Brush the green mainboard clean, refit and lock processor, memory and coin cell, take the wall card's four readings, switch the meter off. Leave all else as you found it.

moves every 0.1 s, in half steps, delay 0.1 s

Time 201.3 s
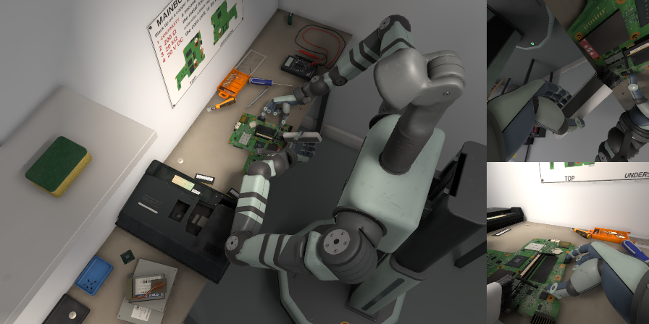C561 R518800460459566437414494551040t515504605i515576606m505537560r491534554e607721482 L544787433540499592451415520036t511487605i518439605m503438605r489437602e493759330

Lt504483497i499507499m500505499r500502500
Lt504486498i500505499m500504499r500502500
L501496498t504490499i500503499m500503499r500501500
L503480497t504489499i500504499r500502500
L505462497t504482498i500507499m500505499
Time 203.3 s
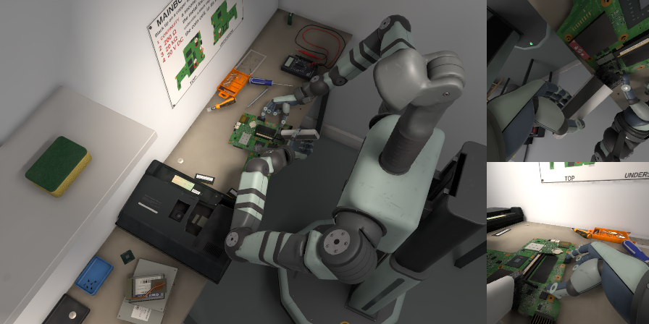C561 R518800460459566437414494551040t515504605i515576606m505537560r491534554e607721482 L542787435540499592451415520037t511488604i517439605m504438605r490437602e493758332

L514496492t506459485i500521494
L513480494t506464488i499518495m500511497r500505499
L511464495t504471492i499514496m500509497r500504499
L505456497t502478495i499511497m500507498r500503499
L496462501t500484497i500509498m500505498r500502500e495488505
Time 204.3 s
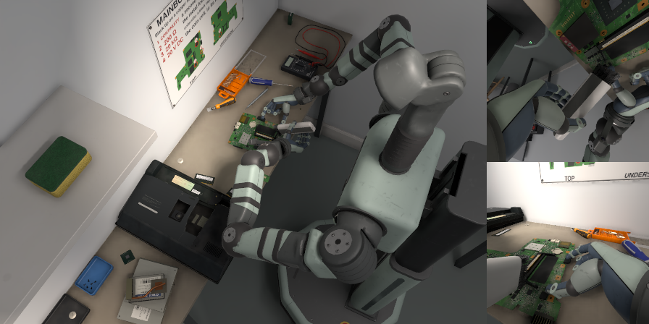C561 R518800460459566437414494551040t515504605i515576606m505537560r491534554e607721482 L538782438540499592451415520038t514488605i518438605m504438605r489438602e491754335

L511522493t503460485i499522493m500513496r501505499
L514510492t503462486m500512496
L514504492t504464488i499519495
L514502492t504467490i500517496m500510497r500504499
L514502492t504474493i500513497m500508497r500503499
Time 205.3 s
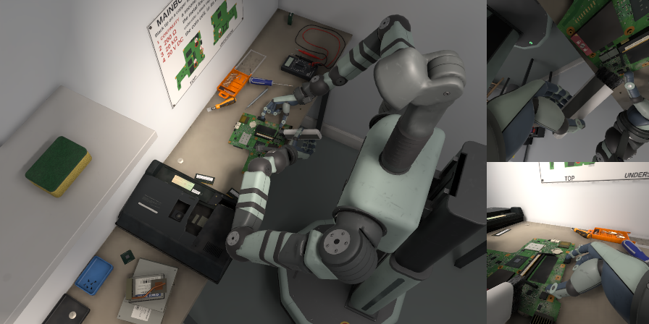C561 R518800460459566437414494551040t515504605i515576606m505537560r491534554e607721482 L544787436540499592451415520038t512488605i518439605m503438605r490437602e494758333

L509464495t504479496i499509498m500506498r500502500e497494503
L505454497t503470492i499516496m500509498r500503499e493490506
L501460498t503462487i499521494m500512497r500505499
L500476500t502462486i500522493m501512496
L500490500t501464488i500521494
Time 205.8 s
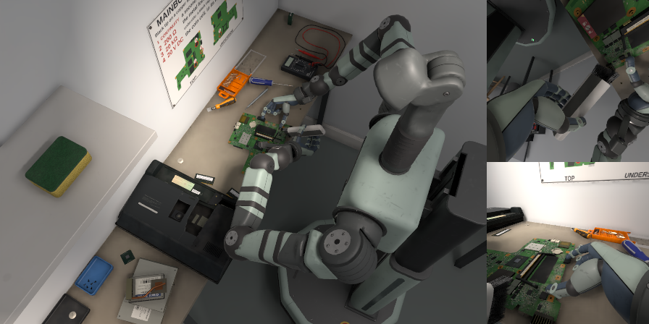C561 R518800460459566437414494551040t515504605i515576606m505537560r491534554e607721482 L546780435540499592451415520036t515486605i517437605m503438605r490438602e492757333

Lt500468490i500519495m501510497r500503500
Lt499473493i500516496m500509498r500502500
R503502497 Lt498481496i500511498m500506499r500501500
R501476498501496498500 Lt497486498i500508499m500505499
R497450497506488498500 Lt497489498i500507499m500504499r500501500
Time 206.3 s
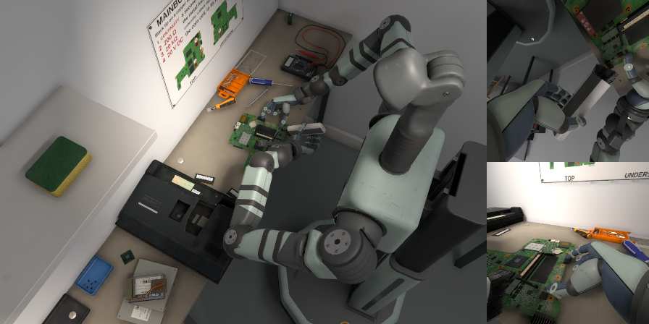C561 R518800460459566437414495551040t515504605i515576606m505537560r491534554e607721482 L546778435540499592451415520037t515487605i517437605m503438605r489438602e492756334

R478446494520464505500t499498500i499501500m500500502r500499502 Lt498491499i500506499r500501500
R462466489536438509500 Lt499489498
R449482489545422513500 Lt500482497i500509498m501506498r500502500
R447488489545418513500 Lt501473493i500514496m501508497r500503499
R449488487547418512500 Lt502464488i500519494m500511496r500505499
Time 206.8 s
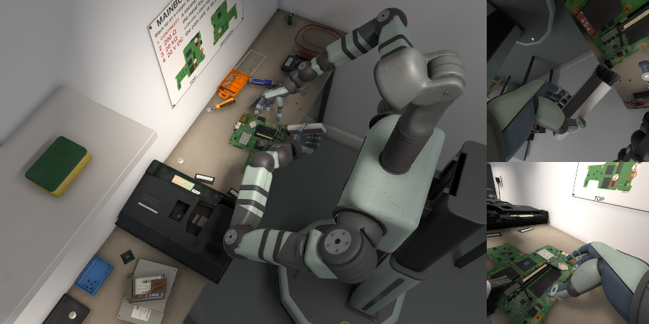C561 R512792459480579442402483511042t513502605i513577606m505537562r492533555e600714483 L546778435540499592451415520038t513488605i517438605m503438605r489437602e492756334

R453488486547418512500 Lt502462487i500520494
R452486484545418515500 Lm500511496
R452488484547418514500 Lt502465489i499519495m501511497
R452490484547418512500 Lt501470491i499516496m501509497r501504499
R455494485544420511500 Lt500476494i499513497m500507498r501503500
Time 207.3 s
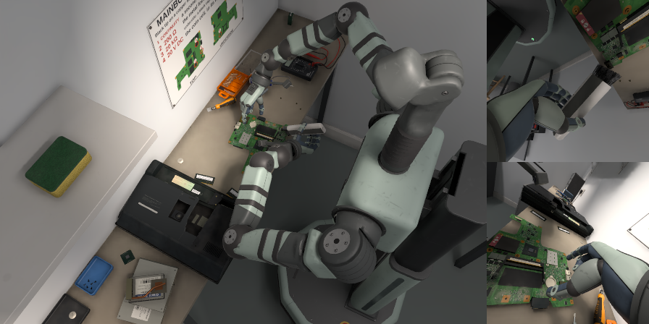C561 R499789457503597475426485434043t513502605i513577606m505537562r491533556e569703476 L546778435540499592451415520036t513487605i518438605m504438605r489438602e492756334

R465512486534440510500 Lt499482496i500510498m500506498r500502500
R481528491522462506500 Lt499486498i500507499m500505499r500501500
R495524495511482503500 Lt499488498i500506499m500504499
R499508496 Lt499485498i500507499m500505499
Lt500478495i500511498m500507498r500503499
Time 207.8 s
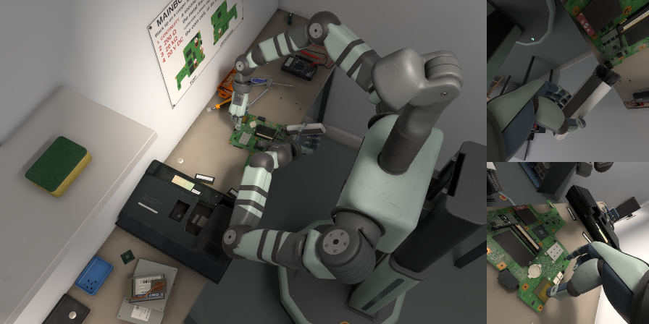C561 R491793455502600503466503406042t513502605i513577606m505537562r491533556e551700464 L546778435540499592451415520038t513488605i518438605m504438605r489437603e492756334

R501500498500500500500 Lt502468491i499516496m500509497r500504499
Lt503464488i499519494m500511496r500505499
R501498498
R501500498 Lt502466489i500519495m501511497
R502512499 Lt501468490i500518495m501510497
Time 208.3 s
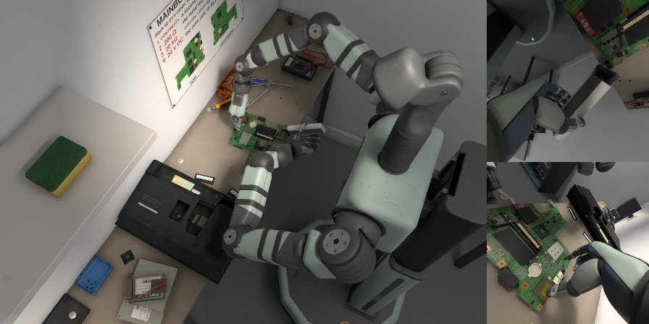C561 R491793455501600503466503406042t513502605i513577606m505537562r491533556e551700464 L546778435540499592451415520036t513487605i517438605m503438605r489438602e492756334

R500526500 Lt501471492i500516496m501509498r501503500
R498534499500502500500 Lt500476494i500513497m500508498
R498532499 Lt500480496i500511498m500507498r500502500
R499518498 Lt499483497i500509498m500506498
Lt499485498i499508499m500505499
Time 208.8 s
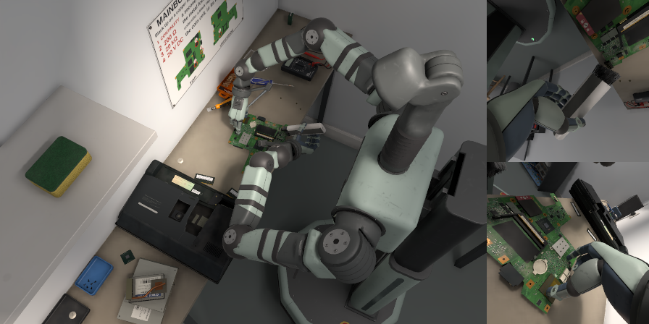C561 R490800456502600503465503406043t513501605i513577606m505537562r491533556e549706464 L546778435540499592451415520037t513487605i518438605m504438605r490438603e492756334

Lt499485498
Lt500479496i500511498m500506499r500503499
Rt500501499 L494500502t501471492i500515496m500509497r500504499
L463498524
L430496548499500498500
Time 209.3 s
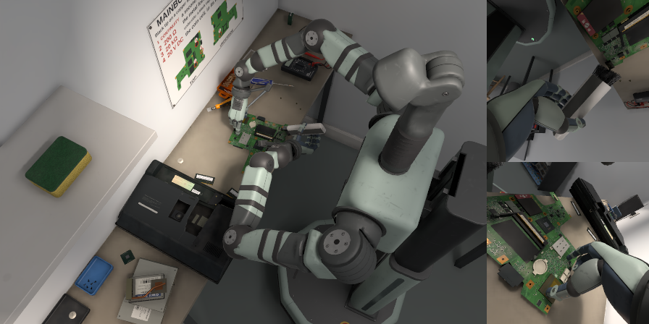C561 R490800456501600503465503406043t513501605i513577606m505537562r491533556e549706464 L546779435540499592451415520037t513487605i518438605m504438605r489438602e492756334

Rt500501500 L413498561t501473493
Ri500500499 L410504559
Rt500502500 L410508559499500498500t501474494i500514497
L417514555t501476494i500513497m500508498
R504506499 L449526534t500477495i500512497m500507498r501503500
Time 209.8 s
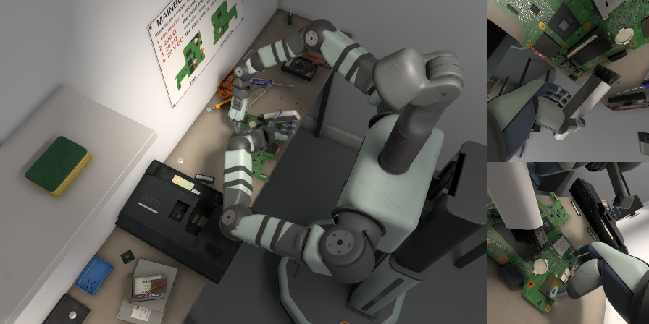C561 R490800456501600503465503406044t513501604i513578605m505537562r491533556e549706464 L525779450541499591450416521037t513487605i518438605m503438605r489438602e491746345

Rt500502501i500499501 L482538511500500500500t500479496i499511498
L501536496t500480496m501506498
Rt500502501 L509524494t500481496i500510498
L514512492t500479496i500511498r500503499
Ri500498500 L518506489t503477495m500507498
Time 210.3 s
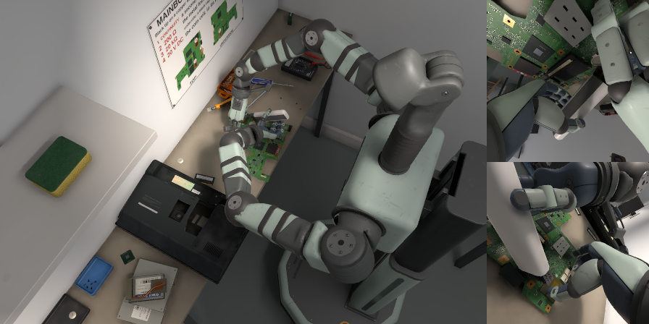C561 R490800456501600503465503406043t512501604i512578605m505537562r491533556e549706464 L519787454541498591450416521037t511488605i517439605m504438605r490437603e494745351

L518500489t504473493i499512497r500504499
L518500489t505473493
Rt500503500 L518500491t506474494e504516493
L520500490t506473494m500508498
L520500490
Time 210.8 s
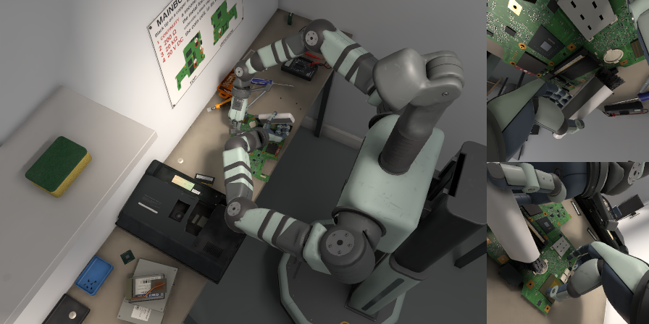C561 R490800456501600503465504406044t513501604i512577605m505537562r491533556e549706464 L523787452541498591450416521037t510488604i517439605m504438605r490437603e494748348

L518498491
Rt500504501i501498501 L518500491t506475494i500511497m500507498r500503499
Rt500504500 L518500491
L518500491t507476495i500510498
Rt500504500 L520500490i499510498
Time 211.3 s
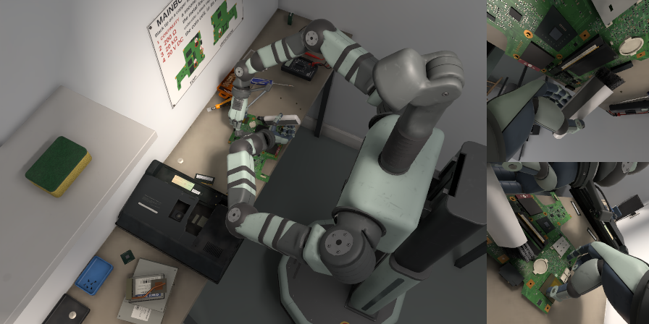C561 R490800456501600503465503406043t513501604i513578605m505537562r491533556e549706464 L528787450541498591450416521037t510488605i518439605m504438605r490437602e494751346

L520500490t507475495
Rt500504500 L518500489
Ri500497500 L518500489
Rt501505500 L518500491
Ri500496500 L520500490t508474494r500502500
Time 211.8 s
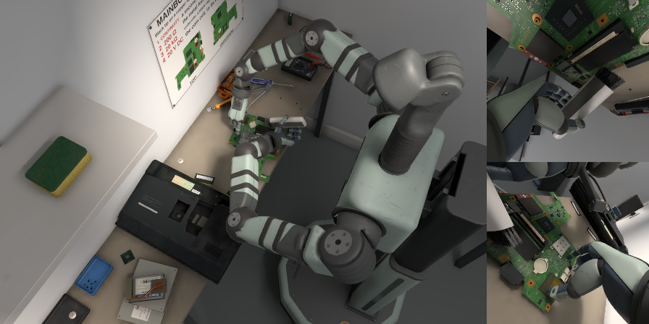C561 R490800456501600503465503406043t513502604i513578606m505537562r491533556e549706464 L533787448541498591450416521037t511488605i517439605m504438605r490437602e494753344

L520500490
Rt501504500 L518500491
Rt501504501 L518500491t508472493i499512497r500503500
Rt502504501 L518498491
Ri499497500 L518498491
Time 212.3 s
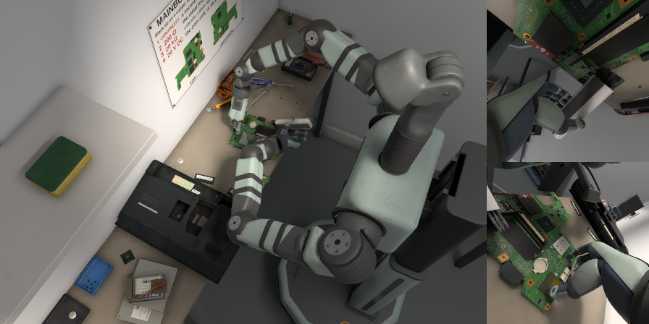C561 R490800456501600503465503406041t514503604i513577605m505537562r491533556e549706464 L538787446541498591450416521037t512488605i517439605m504438605r490437602e495755342

L518500491t508473493i500512497r500504499
L520500490
L520500490
L520496490
Ri500500501 L516482491
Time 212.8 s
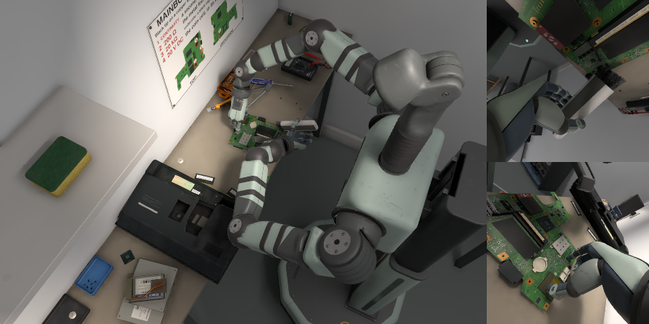C561 R490800456501600504465504406040t516503604i512575605m505537562r491533556e549706464 L542787444541498591450416521037t512488605i518440605m504438605r490437602e495756341

Rt500503500 L509468495
Ri500501500 L504458499500500500500
Rt500502500 L496460501t501474494i499514497r500501500e495488505
L466474513t498476494
Rt500501500 L435488528
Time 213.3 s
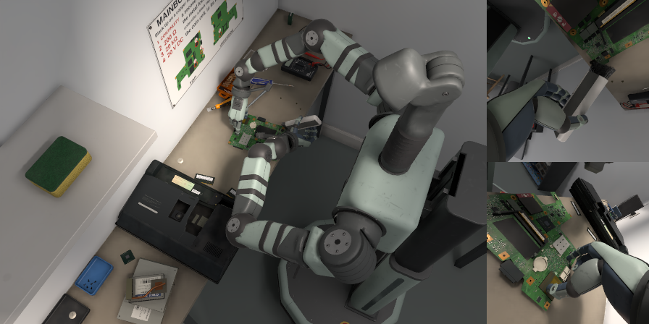C561 R490800456501600503465503406039t515504604i512576606m505537562r491533556e549706464 L545780443541499591450416521036t519486604i517437605m504438605r490440602e494754341

Ri501500500 L416498535t496477495r500501500
Rt500500501 L414504535
Ri501501500 L414510535t496478495
Rt500499500 L421514531
L449526520t498478495i501513497
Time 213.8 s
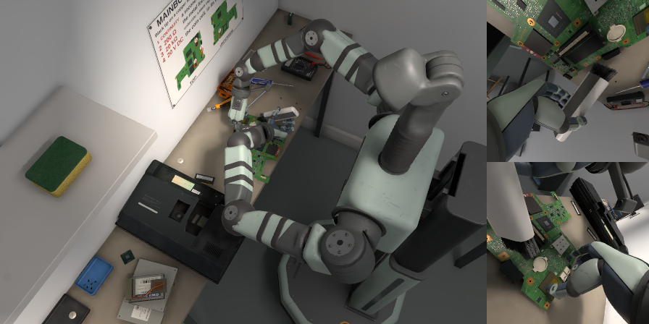C561 R490799456501600504465504406040t515504605i513577605m505537562r491533556e549706463 L524779452541499591450416521036t516487605i517437605m504438605r489439602e492745348

Rt500499500 L481536507t498477494
Rt499499500i499500500 L499528498t498476494i500514497
hold
Lt502473493i499514497m500508498r500504499
Li500514497r500504499
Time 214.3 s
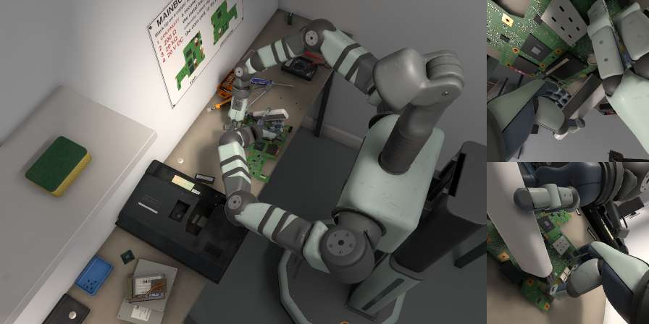C561 R490800456501600504465504406041t515503604i513577605m505537562r491533556e549706464 L518785455541499591450416521037t512487604i517438605m504438605r489437603e494744352

Rt500499500 L501502498
L505508497t503474494
L509514495499500498500i500513497r500503500
L512512493t504475494i499512497m500507498
L518506491t506477496i499510498
L520500490t507479496i499508498m500506498
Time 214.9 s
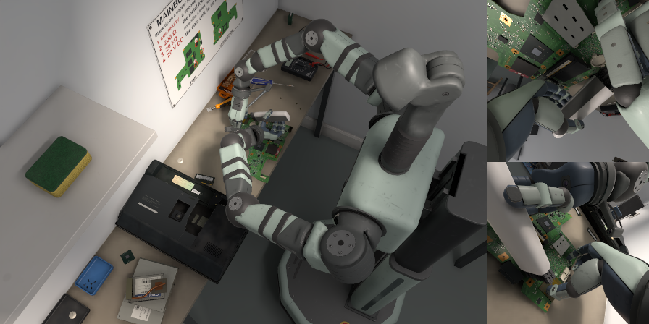C561 R490800456501600503465504406041t515503604i512577605m505537562r491533556e549706464 L520787454541498591450416521037t509488604i518440605m504438605r489436603e494745351

Rt500498500i500501500 L518498491t506480497m500506499
L518500489t506479496
L520500489t506474494i500511497m500507498r500504499
L520500490t506471493i500512497
L518500491t507470492m500508498
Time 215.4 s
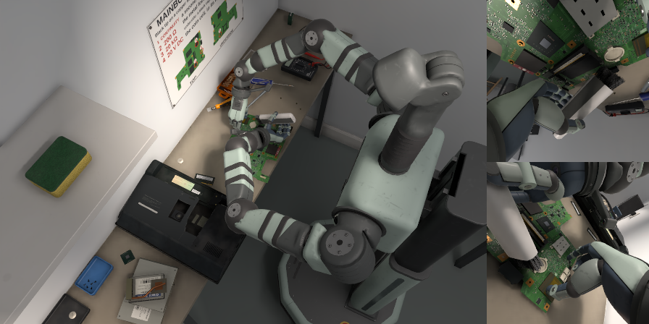C561 R490800456501600503465504406041t515503604i512577605m505537562r491533556e549706464 L524787452541498591450416521037t511488605i518439605m504438605r489437603e494748348

L518500491t507468491i499513497
Ri501501500 L520500490t507469492
L520502490t507470492
L518502491t507472493i499512497
L518500491t507475494i499510498m500506498
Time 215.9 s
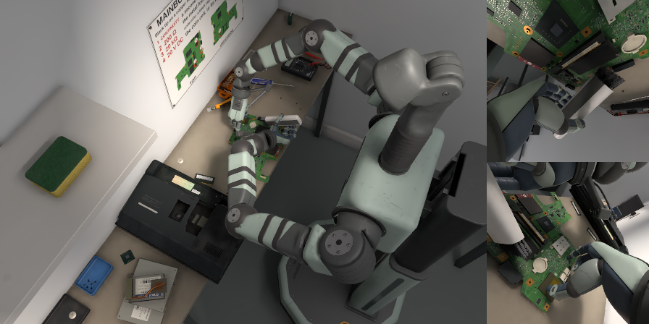C561 R490800456501600503465504406042t515503604i513577605m505537562r491533556e549706464 L529787450541498591450416521037t511488605i518440605m504438605r489437603e494751345

L520500490t507477495i500509498r500503499e507514494
L520500490t507479496i500508498m500505498
L518500491m500505499
L518502491r500502500
L521502492t507477495i499509498
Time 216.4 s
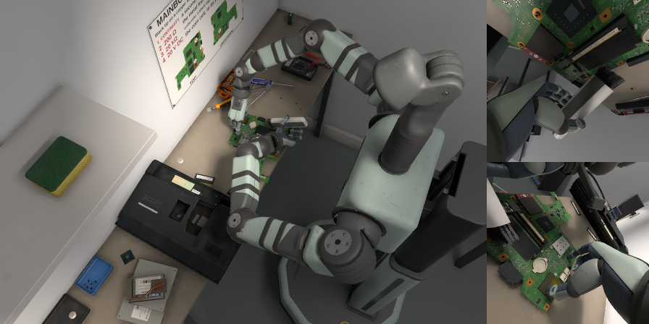C561 R490800456501600503465504406042t515503604i513577605m505537562r491533556e549706464 L534787448541498591450416521037t512488605i518439605m504438605r489437602e495753343

L521500492t507473493i499511497m500507498
Ri499500500 L520498490t507470492i499513497m500508498r500504499
L518498491t508468491i499514497
L518500491t508467490i499515496m500509497
L518500491t507469491
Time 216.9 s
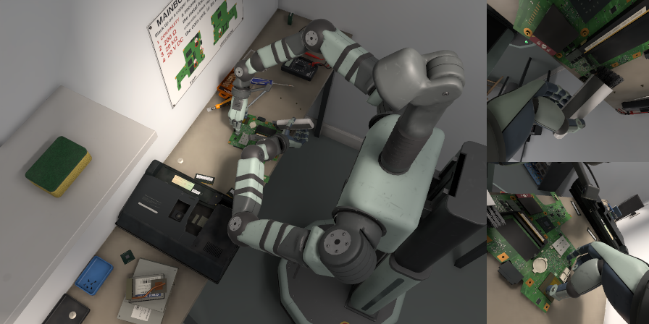C561 R490800456501600503465504406042t515503604i513577605m505537562r491533556e549706464 L539787446541498591450416521037t512488605i517439605m504438605r489437602e495755342

L522500490t507471493i500513497m500508498
L520500490t507474494i500511498m500507499r500503500
L520496490t507476495i500509498m499506499r500502500
L516482491t508481497i499507499m499505499
Rt501498500i501500500 L511468495t507485498i499505499m499504499
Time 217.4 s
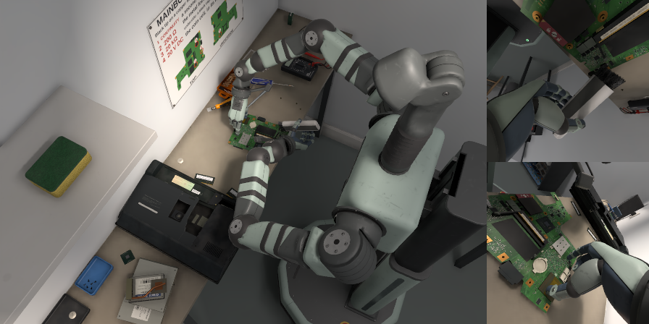C561 R490800456501600503466504406042t515503604i512577605m505537562r491533556e549706464 L544786443541498591450416521037t512488605i518439605m504438605r489437602e496757340

L506460498t503487498m500503499
L497462503500500500500t500484497i500509498m500504498r501502499
L465474516t498479495i500513497m501506498r501503499
L434486530t498470491i500518495m501509497r501504499e491472519
L417498537t499463487i500522494m501511497e495470526
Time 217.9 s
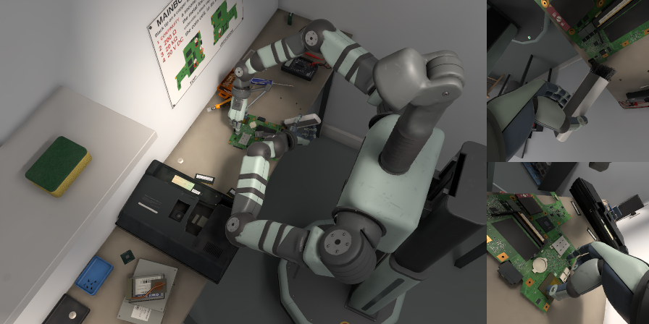C561 R490800456501600503465504406042t515502604i513577605m505537562r491533556e549706463 L542779444541499591450416521037t518487605i517437605m503438605r490439602e493753342

L415504537
Rt500499500 L417508537t499464487
L422516533t498468490i500520495m500510497
Ri499500500 L451528519t496474493i500516496m500508498r500503500
L483538505t495480495i500513497m500507498r500502500
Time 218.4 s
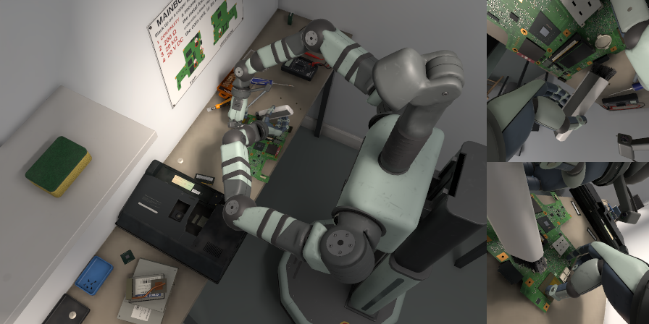C561 R490800456501600503465504406042t515502604i513577605m505537562r491533556e549706464 L521780454541499591450416521036t517486605i517437605m503438605r490439602e493744350

L503536497t495485497i501510498m500505499r500501500
Ri500499500 L511524495t495488498i501508499m501504499
L514514492t498489498i500506499
L518504489t501484498i500506499
L520498489t504476495i500509498m500506498
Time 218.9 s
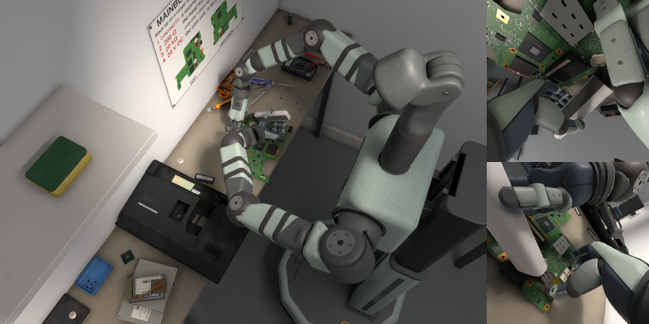C561 R490800456501600503466504406042t515502604i512577605m505537562r491533556e549706464 L520788455541499591450416521038t510489604i518439605m504438605r490437602e495746352

L520498490t505466490i500515496m500509497r500505499
Rt501500500 L520500490t506462488i499518495m500511497r500506499
L520500490t506463488i499517495
L512500493t506465489m500510497
L505500497499500498500t506469491i499514496m500509497r500505499
